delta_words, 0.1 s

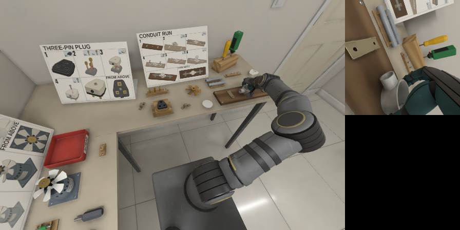R 447 539 599, 36 91 20, -25 -10 96, 72, tips 13 -3 104, 18 82 106, 3 82 105. Base. Head -16 53. Camera 577, 0 80 60, 100 0 0

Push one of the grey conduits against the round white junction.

R left 6 up 14 near 2t500500500i500500500m500500500 B500500500 E499500
